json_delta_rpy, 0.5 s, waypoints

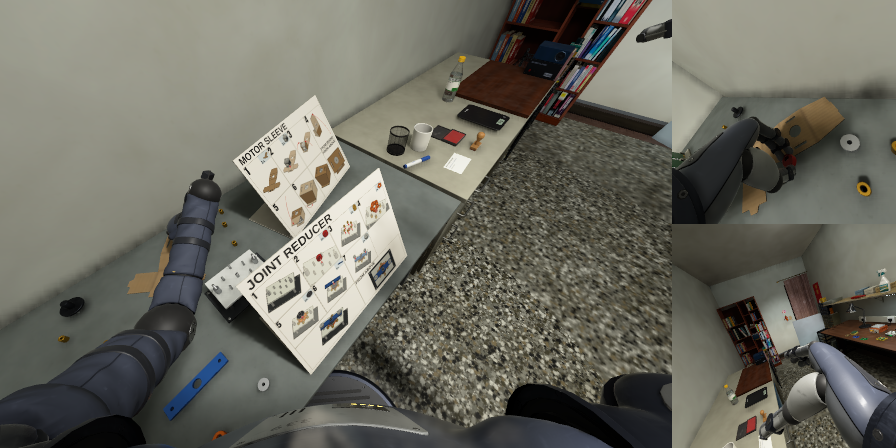R 470 -468 584, 91 -5 -40, 8 -95 31, 96, tips 15 -12 123, 21 106 124, 4 106 125, -13 107 122, -28 104 102. L 576 402 43, 0 3 -100, 10 -99 -3, 13, tips 15 -32 124, 24 -61 125, 6 -59 126, -10 -40 60, -21 -40 54. Base. Camera 125 -5 654, 62 -4 -79, -6 -100 0

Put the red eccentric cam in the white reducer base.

{"right": {"position": {"x": 0.0, "y": 0.3, "z": 0.0}}, "left": {"position": {"x": -13.5, "y": -16.5, "z": 19.4}, "rotation": {"roll": 3.1, "pitch": 0.5, "yaw": -21.5}, "grip": 0.00, "thumb": {"thumb_x": 0.7, "thumb_y": -14.4, "thumb_z": -4.2}, "index": {"index_x": -0.9, "index_y": 7.0, "index_z": -2.3}, "middle": {"middle_x": 0.4, "middle_y": 6.6, "middle_z": -3.0}, "ring": {"ring_x": -0.1, "ring_y": -0.1, "ring_z": -1.2}, "little": {"little_x": 0.0, "little_y": -1.0, "little_z": -2.2}}}
